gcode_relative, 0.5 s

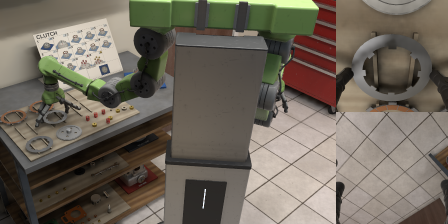R 349 -296 86, 0 0 -100, 0 100 0, 126, tips 18 -74 147, 18 74 147, -18 74 147, -18 -74 147. L 245 647 31, 0 0 -100, -71 70 0, 126, tips 18 98 131, 18 -104 128, -18 -59 147, -18 59 147. Base. Camera -1082 102 976, 83 3 -55, 6 -100 3

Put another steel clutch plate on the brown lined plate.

T2 G91 G1 X6.9 Y-6.0 Z44.6 A-0.3 B-0.3 C0.5 S126.1
